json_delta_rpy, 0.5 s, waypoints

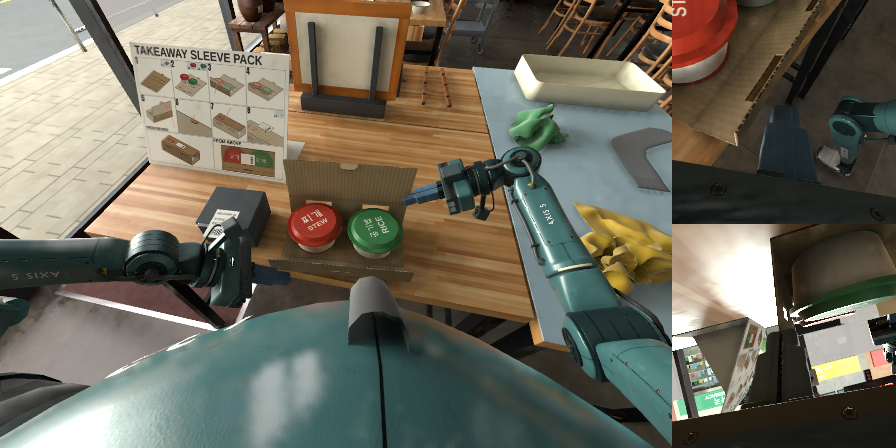R 521 -104 83, -3 88 -47, -100 -1 4, 1. L 318 135 49, 25 -72 -64, -95 -32 -1, 0. Base. Head 7 52. Camera 104 9 507, 61 7 -79, 11 -99 0

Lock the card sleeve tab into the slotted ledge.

{"right": {"position": {"x": -5.3, "y": -0.4, "z": -1.1}, "rotation": {"roll": 0.1, "pitch": -11.7, "yaw": -0.1}, "grip": 0.00}, "left": {"position": {"x": 12.8, "y": -0.9, "z": 18.2}}}
